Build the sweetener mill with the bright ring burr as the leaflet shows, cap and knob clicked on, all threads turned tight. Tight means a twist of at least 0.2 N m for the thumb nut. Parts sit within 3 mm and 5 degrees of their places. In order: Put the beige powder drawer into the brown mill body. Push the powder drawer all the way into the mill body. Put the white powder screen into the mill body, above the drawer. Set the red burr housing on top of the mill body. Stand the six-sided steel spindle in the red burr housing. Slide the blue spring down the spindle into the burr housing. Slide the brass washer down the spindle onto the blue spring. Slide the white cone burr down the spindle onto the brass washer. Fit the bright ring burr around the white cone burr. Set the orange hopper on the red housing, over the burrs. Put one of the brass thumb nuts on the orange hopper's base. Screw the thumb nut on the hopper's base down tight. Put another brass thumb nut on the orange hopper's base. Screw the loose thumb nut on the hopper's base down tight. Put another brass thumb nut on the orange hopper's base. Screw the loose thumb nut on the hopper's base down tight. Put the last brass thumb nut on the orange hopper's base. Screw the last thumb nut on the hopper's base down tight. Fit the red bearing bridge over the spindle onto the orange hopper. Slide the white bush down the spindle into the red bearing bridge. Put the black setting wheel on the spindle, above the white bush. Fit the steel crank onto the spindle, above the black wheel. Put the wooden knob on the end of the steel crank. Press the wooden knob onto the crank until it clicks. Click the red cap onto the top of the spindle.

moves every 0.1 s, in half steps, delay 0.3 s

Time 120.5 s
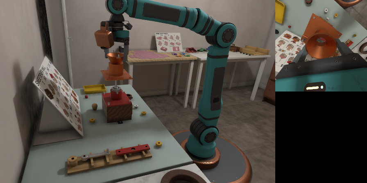C523 R478556467499600501590501456091

R503528501
hold
hold
hold
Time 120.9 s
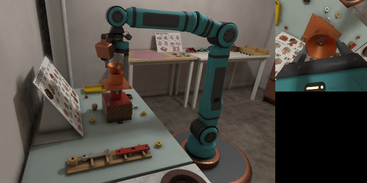C523 R478567467500600501590501456091

R502496499
hold
hold
R504496498
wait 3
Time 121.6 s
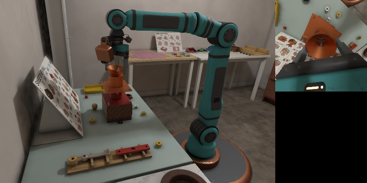C523 R478569467500600501590501456091

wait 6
R503500501
R503504501
R501508502499500498500
R501508502
R503508501
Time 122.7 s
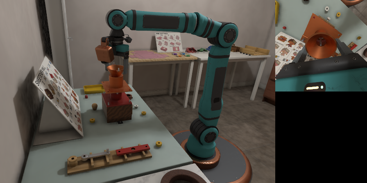C523 R478570467500600501590501456091

R503508501
R503508501
R503510501
R503508501
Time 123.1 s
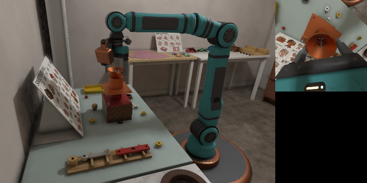C523 R478572467500600500590500456091

R503504501
hold
R502496499
hold
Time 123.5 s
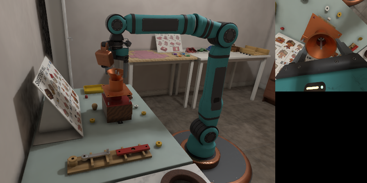C523 R478574467501600500590500456091

hold
hold
hold
R503494501
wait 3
R504508500
R504520500
R503528501
R503526501
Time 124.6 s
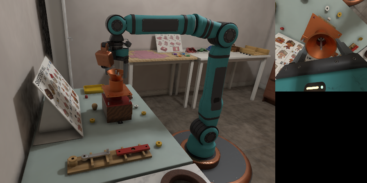C523 R478575467500600500590500456091

R503516501
hold
hold
hold
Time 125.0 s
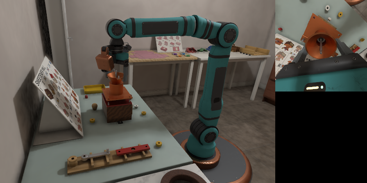C523 R478580467501600500590500456091

R502498499
R502502499
R503506501
R503508501
R503510501
